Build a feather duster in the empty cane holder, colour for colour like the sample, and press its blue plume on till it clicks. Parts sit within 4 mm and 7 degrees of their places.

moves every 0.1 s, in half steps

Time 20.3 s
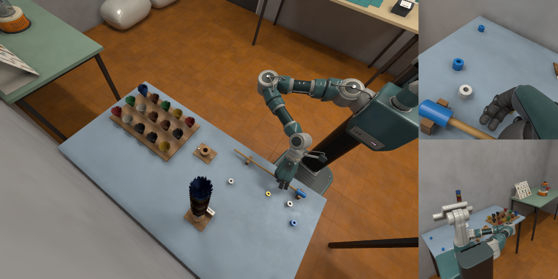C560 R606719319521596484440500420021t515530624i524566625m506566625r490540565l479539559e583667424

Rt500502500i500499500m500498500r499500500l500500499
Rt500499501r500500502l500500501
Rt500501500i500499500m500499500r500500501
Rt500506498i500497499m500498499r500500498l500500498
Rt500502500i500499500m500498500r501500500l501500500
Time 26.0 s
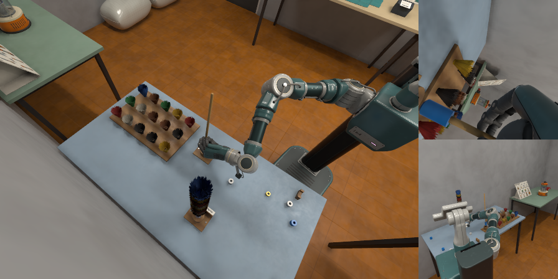C560 R511688356470529591405500469006t515536625i523556626m506556625r490542557l478541552e579639389

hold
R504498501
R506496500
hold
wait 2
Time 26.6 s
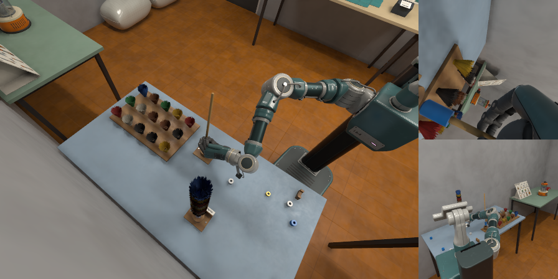C560 R511688356470529591405500469006t515536625i523556626m506556625r490542557l478541552e579639389

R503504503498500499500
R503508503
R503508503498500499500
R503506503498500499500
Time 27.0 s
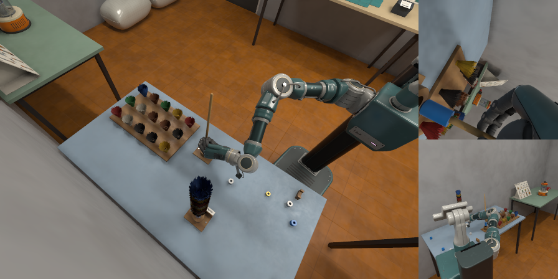C560 R511690356471530591405501469006t515536625i523556626m506556625r490542557l478541552e579639390

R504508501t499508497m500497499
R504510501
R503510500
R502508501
